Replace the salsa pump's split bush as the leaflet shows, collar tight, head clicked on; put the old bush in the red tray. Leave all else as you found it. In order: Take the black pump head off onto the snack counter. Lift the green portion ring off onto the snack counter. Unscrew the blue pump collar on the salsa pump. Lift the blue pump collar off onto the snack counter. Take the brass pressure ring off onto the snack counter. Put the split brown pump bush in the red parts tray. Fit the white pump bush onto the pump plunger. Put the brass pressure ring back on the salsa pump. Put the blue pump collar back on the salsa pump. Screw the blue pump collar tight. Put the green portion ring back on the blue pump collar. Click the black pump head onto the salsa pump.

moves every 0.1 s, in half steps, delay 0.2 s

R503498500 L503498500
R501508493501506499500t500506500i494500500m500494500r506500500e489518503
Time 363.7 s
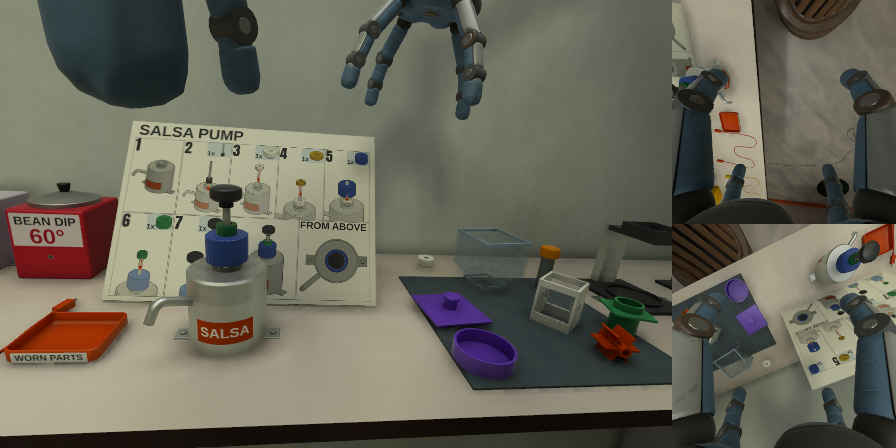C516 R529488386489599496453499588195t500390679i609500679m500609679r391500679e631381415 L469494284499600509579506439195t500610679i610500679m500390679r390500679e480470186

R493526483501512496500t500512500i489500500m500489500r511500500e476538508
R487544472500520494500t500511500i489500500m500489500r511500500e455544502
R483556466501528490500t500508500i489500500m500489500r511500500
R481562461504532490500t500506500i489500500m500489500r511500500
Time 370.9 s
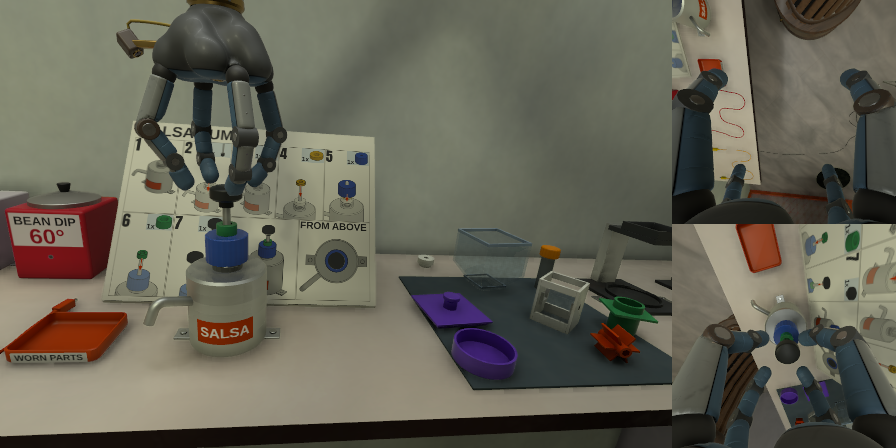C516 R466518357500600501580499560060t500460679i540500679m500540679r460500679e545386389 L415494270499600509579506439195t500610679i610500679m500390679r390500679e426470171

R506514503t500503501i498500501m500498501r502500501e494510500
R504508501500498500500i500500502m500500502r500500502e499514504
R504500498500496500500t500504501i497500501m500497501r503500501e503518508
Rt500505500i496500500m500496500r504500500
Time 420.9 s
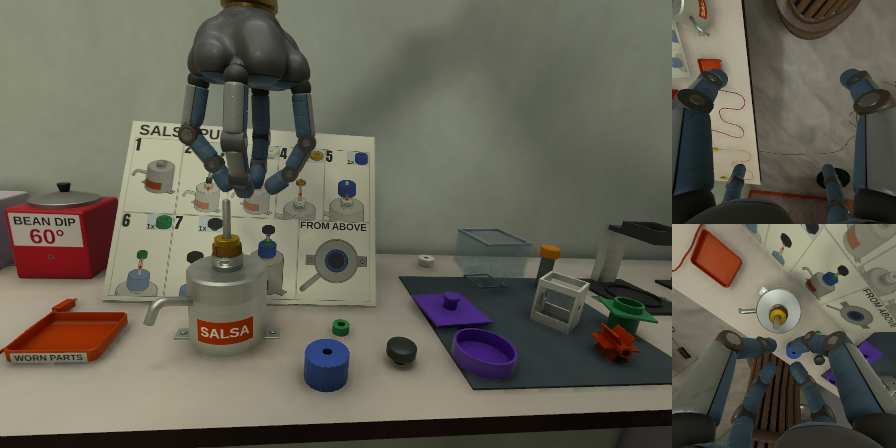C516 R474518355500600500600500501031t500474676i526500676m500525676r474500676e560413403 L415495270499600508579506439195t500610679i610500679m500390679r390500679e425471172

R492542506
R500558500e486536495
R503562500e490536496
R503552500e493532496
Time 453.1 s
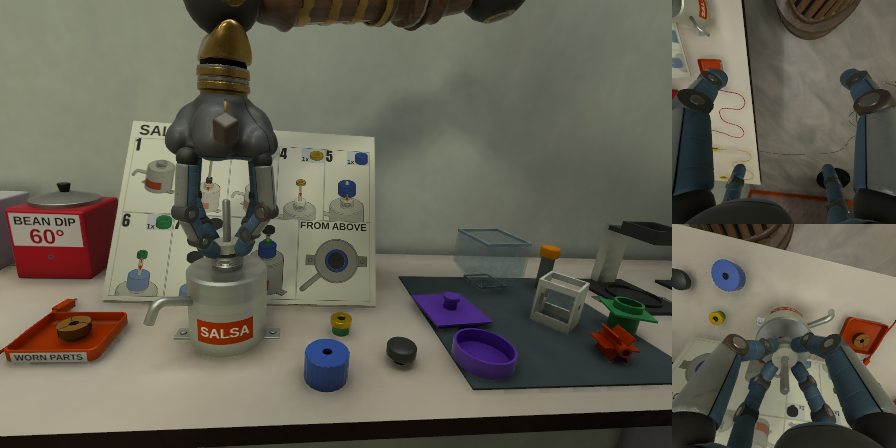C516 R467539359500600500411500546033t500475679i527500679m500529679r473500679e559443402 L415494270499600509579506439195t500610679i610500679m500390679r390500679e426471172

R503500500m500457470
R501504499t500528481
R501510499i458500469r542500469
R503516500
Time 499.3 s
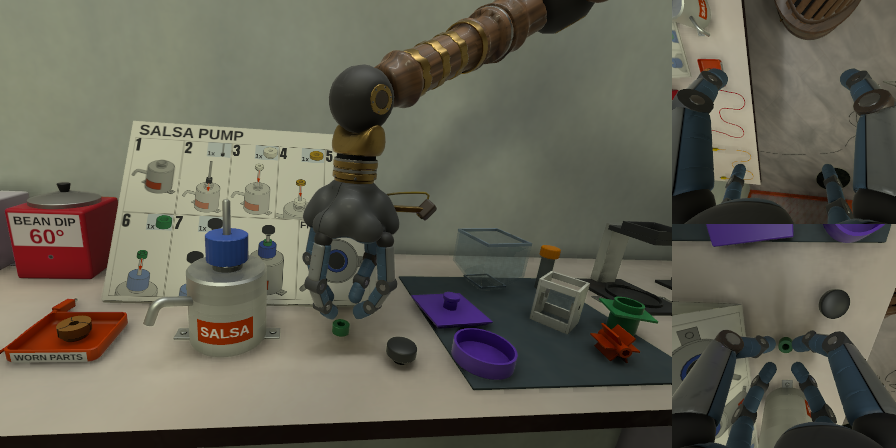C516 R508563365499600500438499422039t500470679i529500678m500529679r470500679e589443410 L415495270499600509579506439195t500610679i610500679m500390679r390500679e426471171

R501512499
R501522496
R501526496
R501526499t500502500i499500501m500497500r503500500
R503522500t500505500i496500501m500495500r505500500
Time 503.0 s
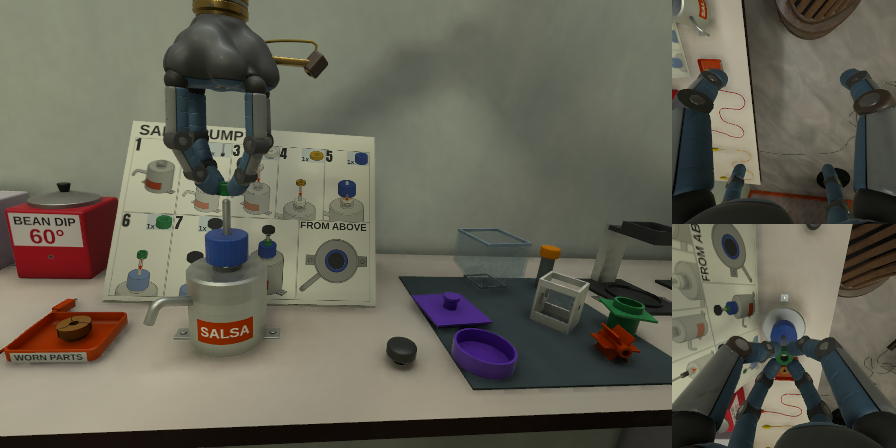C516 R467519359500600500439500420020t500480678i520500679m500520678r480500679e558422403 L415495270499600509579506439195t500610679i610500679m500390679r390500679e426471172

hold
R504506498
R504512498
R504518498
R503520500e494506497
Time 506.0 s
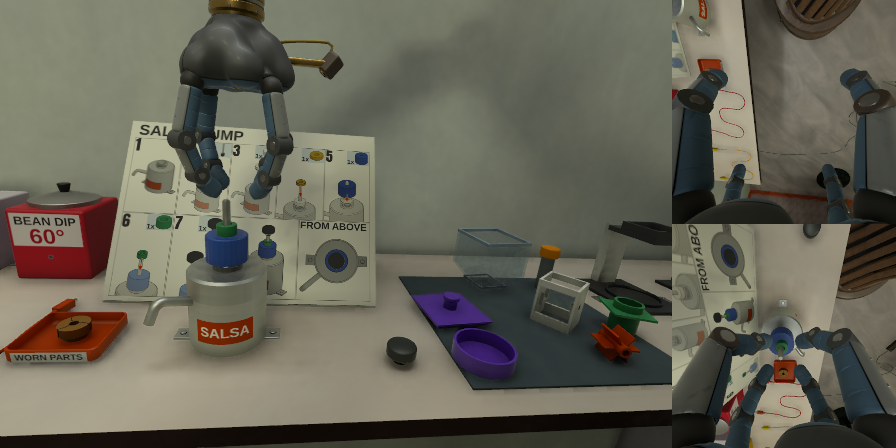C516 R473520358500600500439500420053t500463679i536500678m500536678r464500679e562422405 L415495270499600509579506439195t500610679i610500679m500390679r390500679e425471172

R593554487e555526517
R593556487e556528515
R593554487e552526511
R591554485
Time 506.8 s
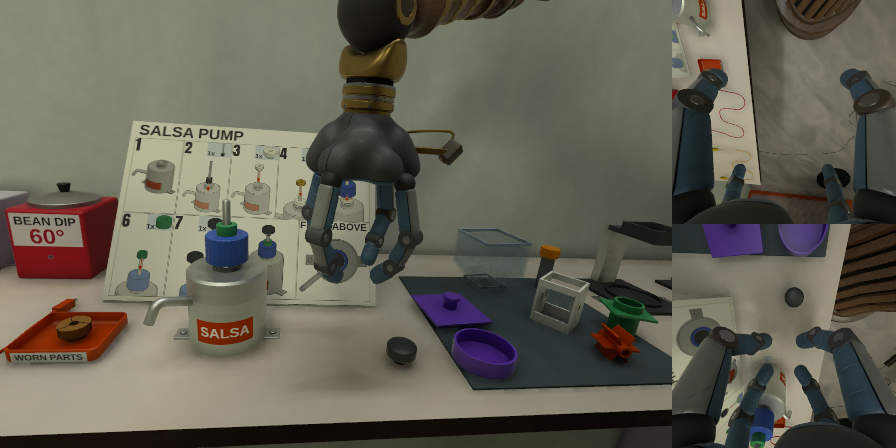C516 R509542352499600500439500420054t500463679i537500679m500537678r463500679e587432411 L415495270499600509579506439195t500610679i610500679m500390679r390500679e426471172

R551556492e524534497
R529548494e510532495
R513536498
R506522500
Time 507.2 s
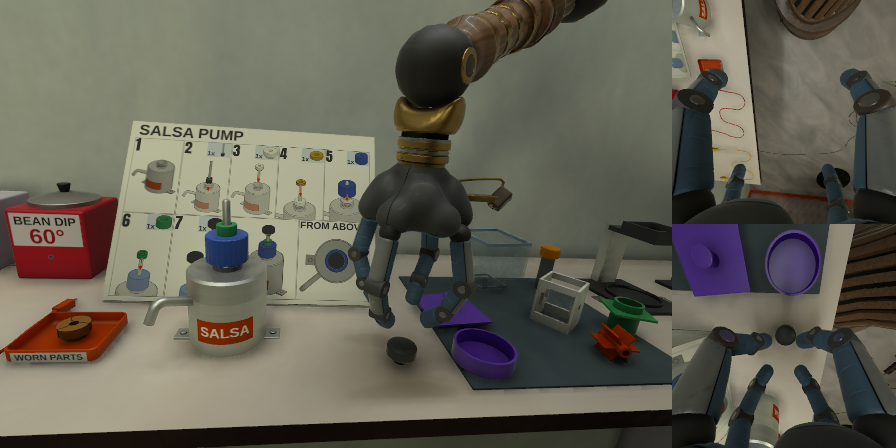C516 R527556350499600500439500420054t500463679i537500679m500537678r463500679e597439411 L415494270499600509579506439195t500610679i610500679m500390679r390500679e426471172

R503510500
hold
hold
R503518500
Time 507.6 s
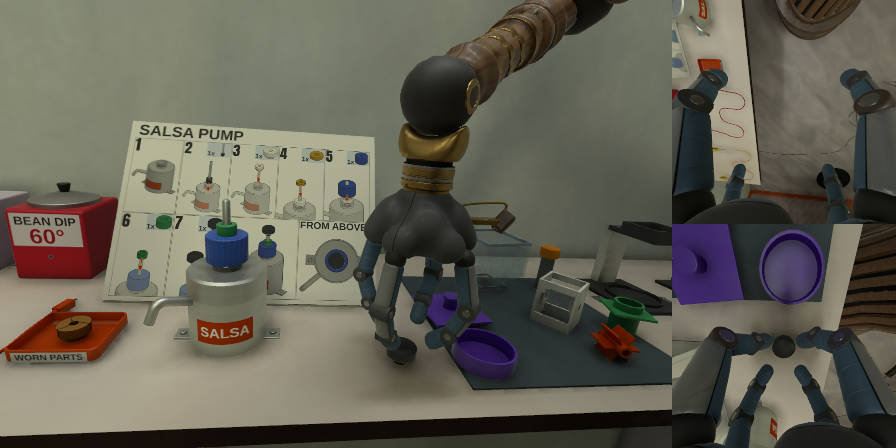C516 R528562350500600500439500420054t500463679i537500679m500537678r463500679e597443411 L415495270499600509579506439195t500610679i610500679m500390679r390500679e426471172

R503534500t500503500i498500500m500498500r503500500
R501534499t500505500i496500500m500496500r505500500
R500526500t500505500
R501514499500498500500t500505500i496500500m500496500r505500500
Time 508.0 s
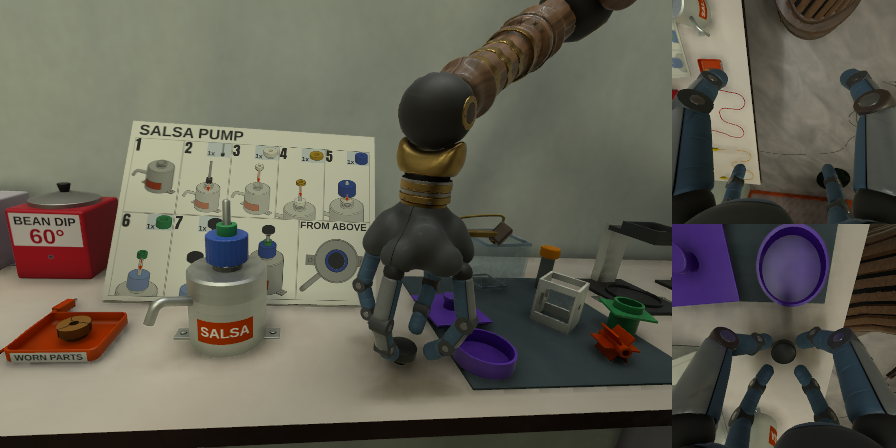C516 R528566350500600500439500420051t500465679i536500679m500536678r464500679e597446410 L415494270499600509579506439195t500610679i610500679m500390679r390500679e426471172

R503502500500496500500t500505500i496500500m500496500r505500500
R503498500t500505500i496500500m500496500r505500500
Rt500505500i496500500m500496500r505500500
Rt500505500i496500500m500496500r505500500
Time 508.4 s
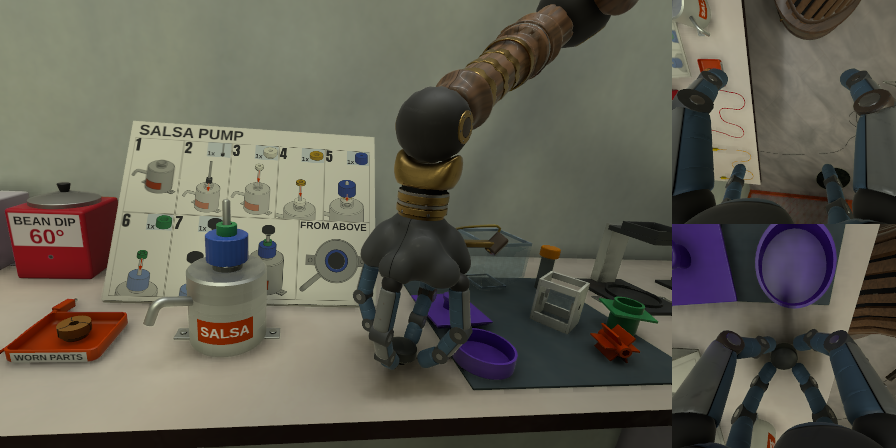C516 R528569350500600500441500419040t500471679i531500679m500531679r470500679e596448410 L415494270499600509579506439195t500610679i610500679m500390679r390500679e426471172

Rt500500499i496500500m501500500r501500500
Rt500501499i499500500m500499499r502500499
Rt500513493i483500491m500482491r519500490
Rt500524487i469500481m500467481r533500480
hold
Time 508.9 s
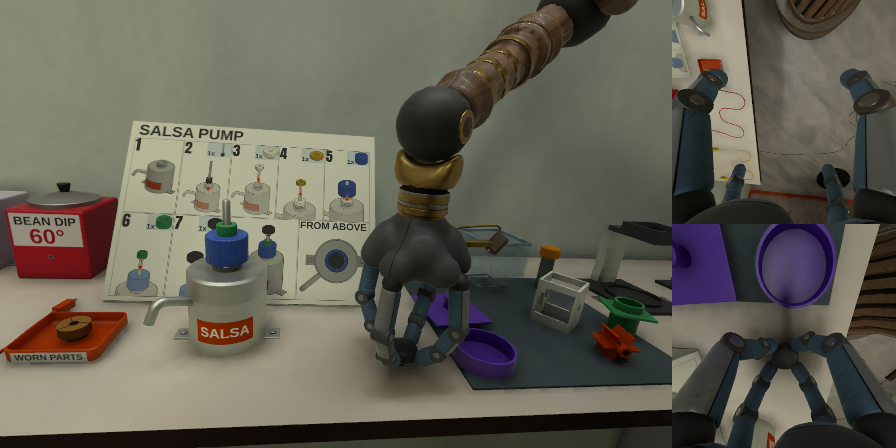C516 R528569350500600500441500419036t500473679i528500679m500530679r473500680e596448410 L415494270499600509579506439195t500610679i610500679m500390679r390500679e426471172

R503490500
R503474500
R499454499
R493434499
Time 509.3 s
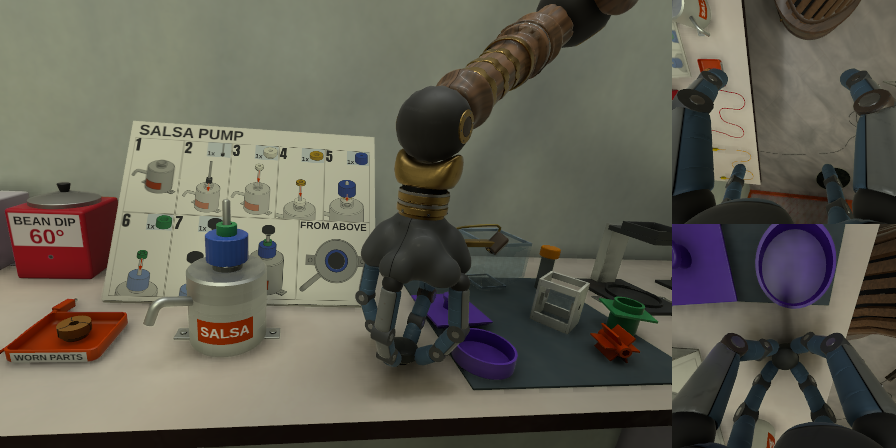C516 R528568350500600500441500419032t500476678i527500678m500528678r475500678e596448410 L415494270499600509579506439195t500610679i610500679m500390679r390500679e426471172

R478424504t500522487i469500481m500467481r533500479e481444507
R454422507t500525485i465500477m500464477r537500475
R433426509t500528482i461500473m500460473r540500471
R423434511t500529481i460500471m500458471r542500469
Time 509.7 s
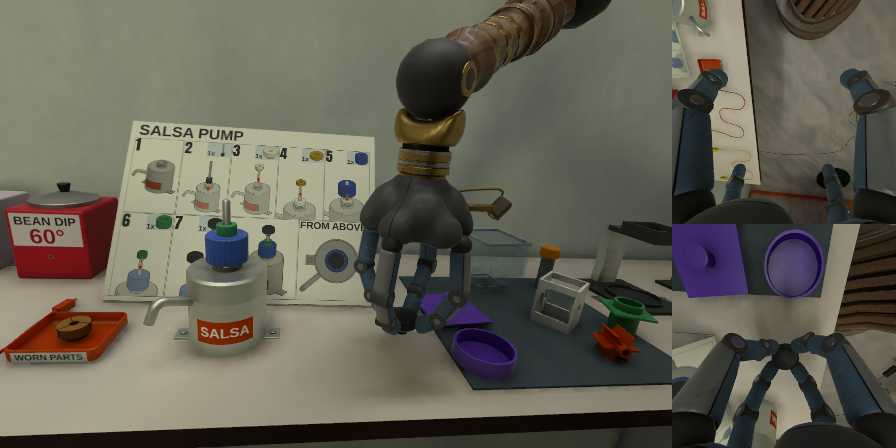C516 R526555350500600500441500419032t500476678i527500678m500528678r475500678e596439411 L415494270499600509579506439195t500610679i610500679m500390679r390500679e426471172

R417438511i460500472r542500470
R416440510e443468492
R417442511t500524486i466500478m499464478r536499476e444466490
R416442513t500520489i471500483m499469482r531499481e444472487
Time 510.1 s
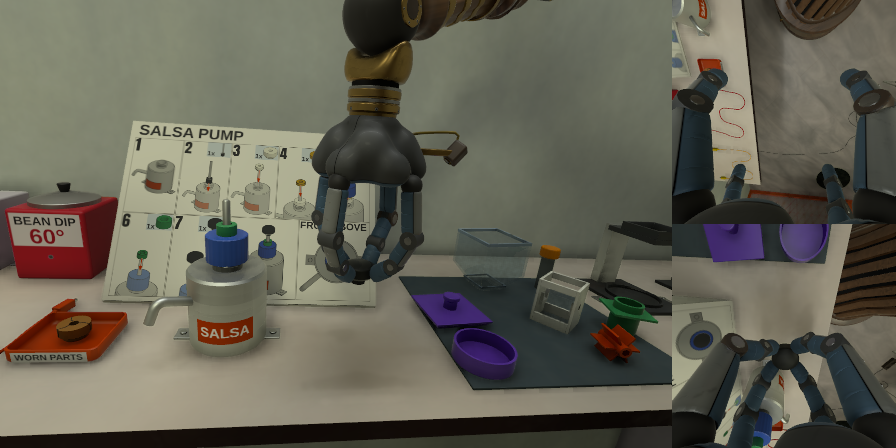C516 R509540353500600500441500419031t500477678i526500677m500528678r475500678e585430411 L415495270499600508579506439195t500610679i610500679m500390679r390500679e426471172

R416442513e447476487
R417442511r531500481e445476483
R420444511e448474483
R427450510
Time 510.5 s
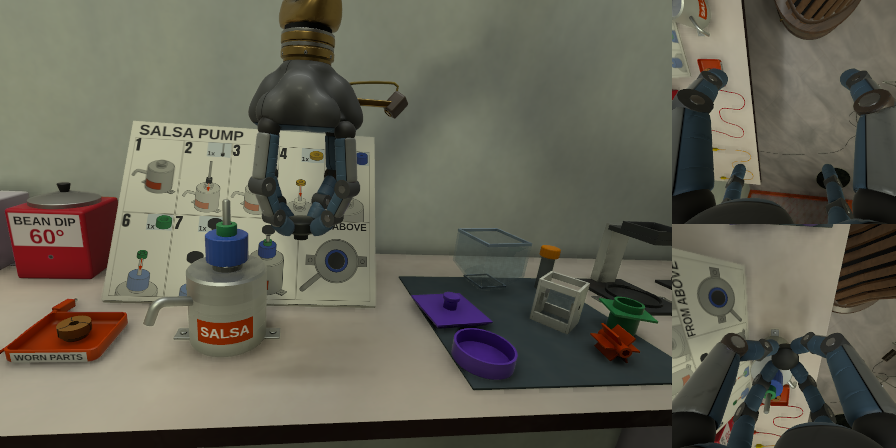C516 R490528356501600500441500419031t500476678i526500678m499528678r475500678e573423408 L415495270499600509579506439195t500610679i610500679m500390679r390500679e426471172

R438460509
R449476508
R465492506
R482508502
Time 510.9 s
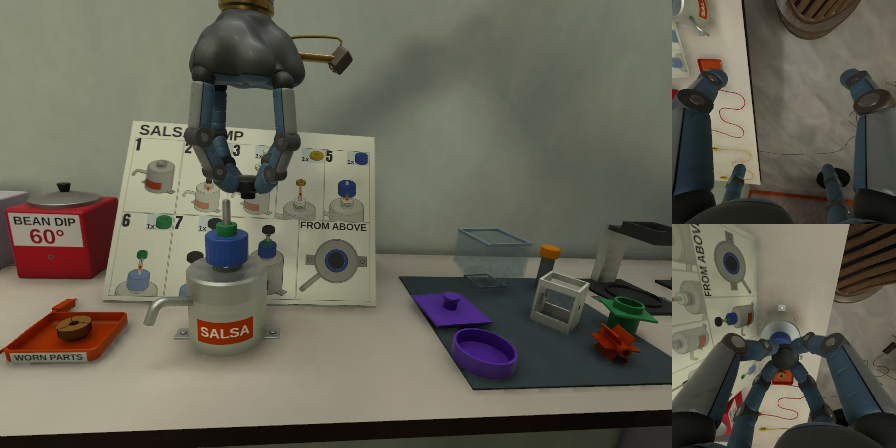C516 R473517358501600500441500419031t500476678i526500678m499528678r475500678e562419405 L415495270499600509579506439195t500610679i610500679m500390679r390500679e426470172

R494512500
hold
R503500500
hold
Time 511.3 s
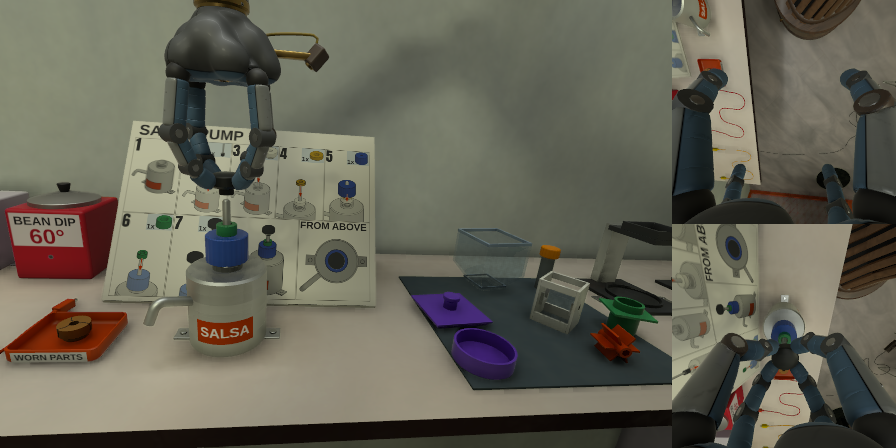C516 R467517359501600500441500419031t500476678i526500678m499528678r475500678e558420403 L415495270499600509579506439195t500610679i610500679m500390679r390500679e426470172

hold
R503508500e494500497
R503516500
R503518500
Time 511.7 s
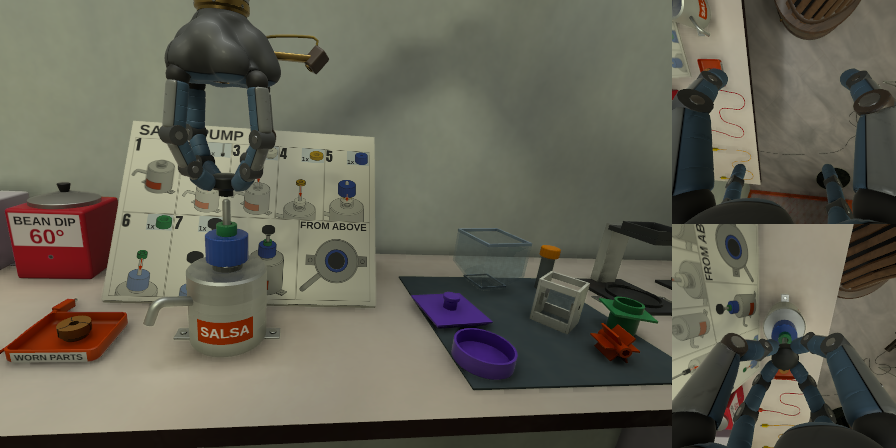C516 R467518359500600500441500419031t500476678i526500678m499528678r475500678e558421403 L415494270499600509579506439195t500610679i610500679m500390679r390500679e426470172

R504518498
R504522498t500523486i467499479m500465479r535501477
R504526498t500526484i463499475m500462475r539501473
R504522498t500529482i460499472m500458472r542500470
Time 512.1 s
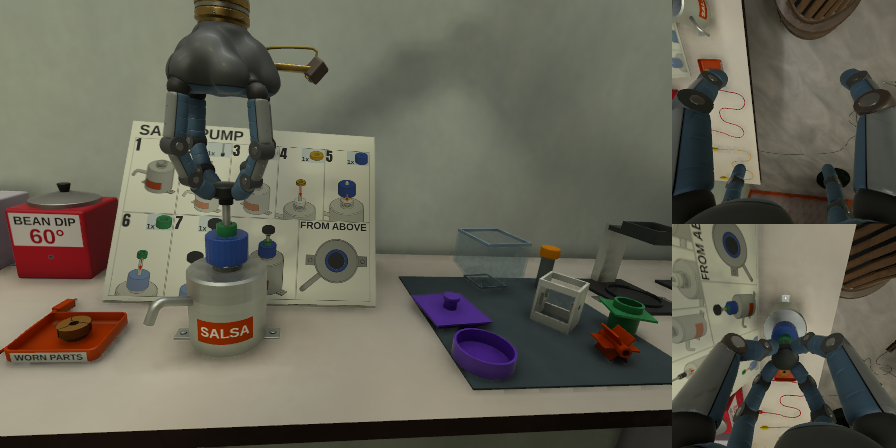C516 R467521359500600500441500419031t500476678i526500678m499528678r475500678e558422403 L415494270499600509579506439195t500610679i610500679m500390679r390500679e426470172

Rt500529481i460500472
hold
Rm500459472
R504518498t500522487i468500481m500467481r533500479
R504508498500496500500t500508496i488500495m500488495r512500494
R504500498t500499500i500500501m500500501r500500501
R504498498500498500500t500499500i501500500m500501500r499500500
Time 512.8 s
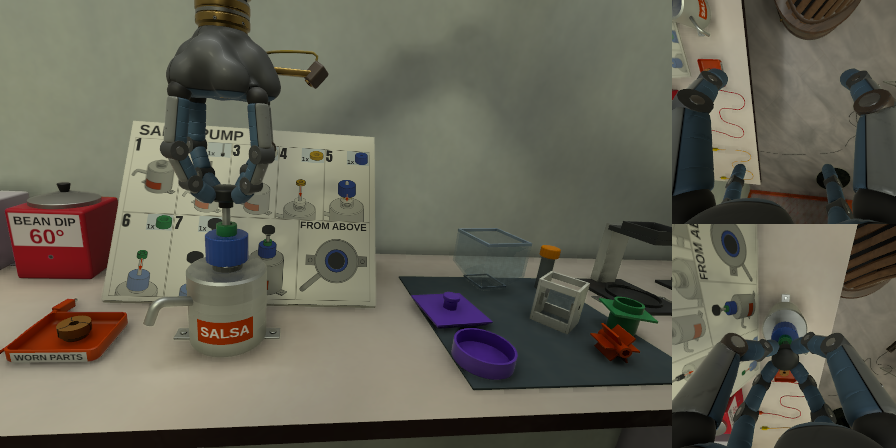C516 R467522359500600500441500419031t500477677i526500677m500528678r475500678e558423403 L415495270499600509579506439195t500610679i610500679m500390679r390500679e426470172

Rt500499499i501500499m500501499r499500499
Rt500499499i502500499m500502499r499500499
R504496498t500494500i505500500m500505500r494500500
R504480498t500488501i511500501m501511501r488500500e496486499 Le497500500
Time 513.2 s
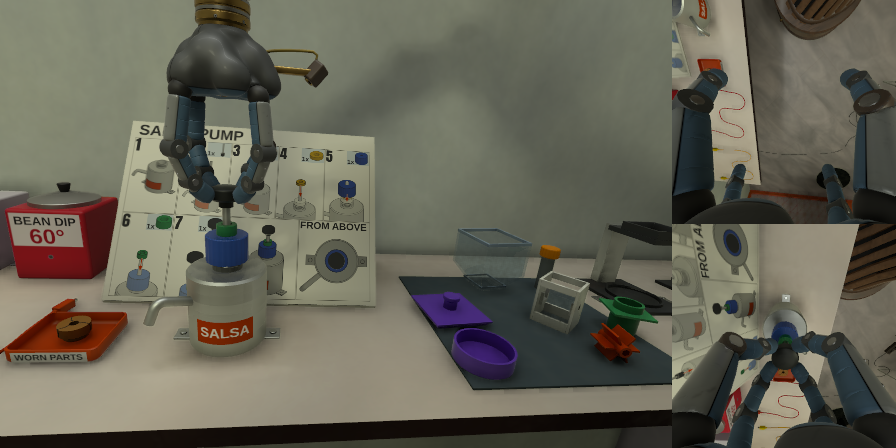C516 R467521359500600500442500418036t500474678i528500678m499530679r473500679e558422403 L415495270499600509579506439195t500610679i610500679m500390679r390500679e426470172

R503464500i509500501m501509501r490500500e499476499
R510452501t500494501i505500501m500504501e509472502
R522448506501500501500r499500500e520470507
R549454514506500508500e551468519
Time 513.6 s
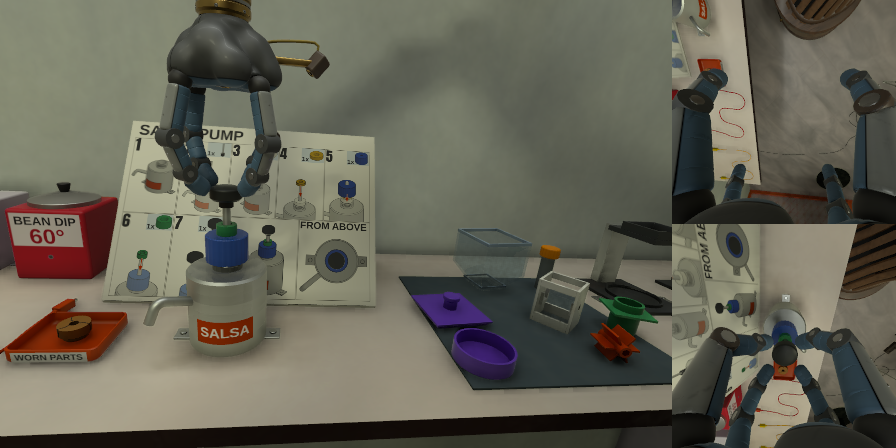C516 R467518359500600500443500418055t500463678i537500678m500538679r463500678e558419403 L415494270499600509579506439195t500610679i610500679m500390679r390500679e426470171

R573464523512500516500m500499500e585460528
R592476529517500523500e602464527
R595482532520500526500r500500501e610470524
R594484530520500526500e613476518
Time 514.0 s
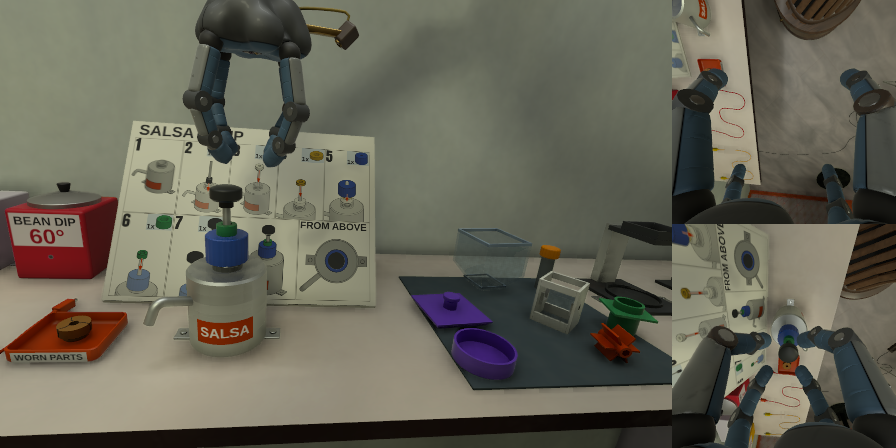C516 R474509362495600504442500418057t500462679i538500679m500539679r462500678e570411407 L415495270499600509579506439195t500610679i610500679m500390679r390500679e425470171

R592486526518500525500e615484512
R583486524518500522500
R572488522515500519500
R553492516511500512500
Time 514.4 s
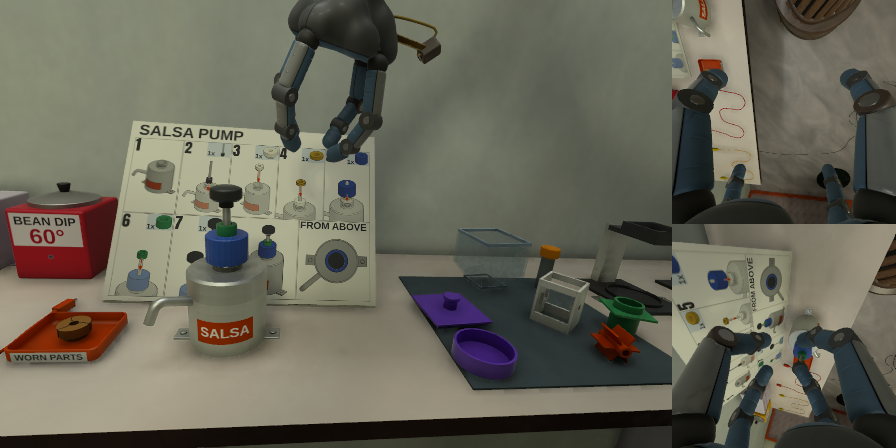C516 R496504370473594520442501418057t500462679i538500679m500538679r462500679e596405411 L415494270499600509579506439195t500610679i610500679m500390679r390500679e426471171

R536494511506500508500
R519496506504500504500
hold
hold
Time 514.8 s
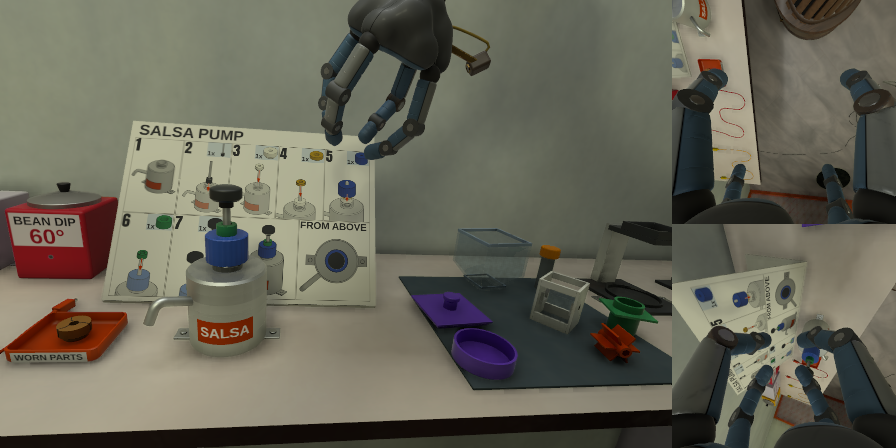C516 R508502374463589528442502418057t500462679i538500679m500538679r462500679e613406411 L415494270499600509579506439195t500610679i610500679m500390679r390500679e425471171

hold
hold
hold
hold
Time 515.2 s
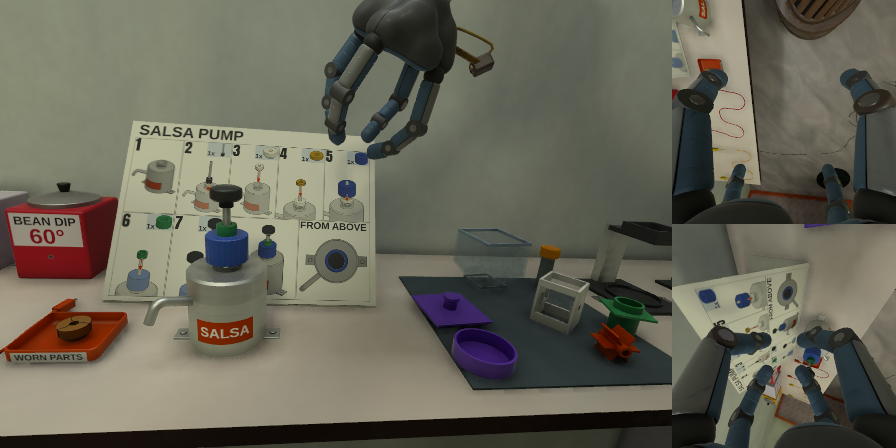C516 R508502374463588529442503418057t500462679i538500679m500538679r462500679e614406411 L415495270499600509579506439195t500610679i610500679m500390679r390500679e425471171

hold
hold
hold
hold
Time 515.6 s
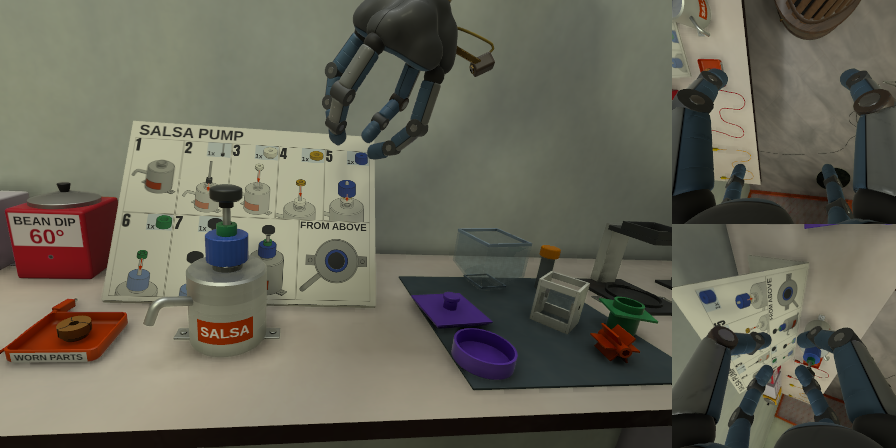C516 R508502374463588529442503418057t500462679i538500679m500538679r462500679e614406411 L415494270499600509579506439195t500610679i610500679m500390679r390500679e425471172

hold
hold
hold
hold
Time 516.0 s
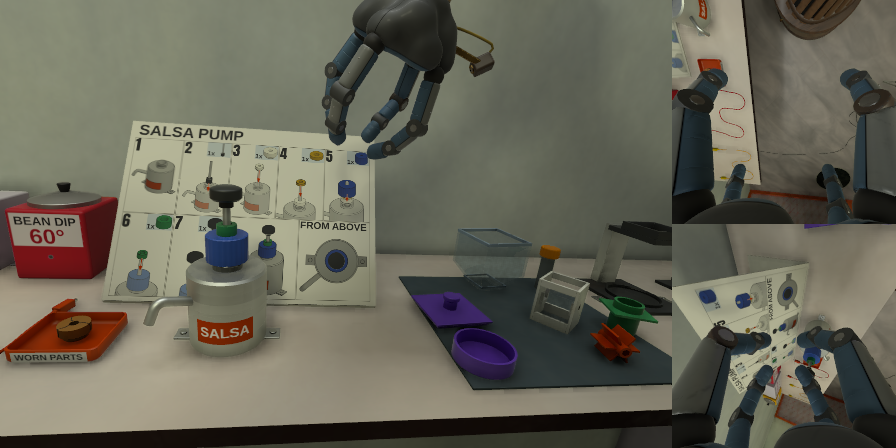C516 R508502374463588529442503418057t500462679i538500679m500538679r462500679e614406411 L415494270499600509579506439195t500610679i610500679m500390679r390500679e425471171

done
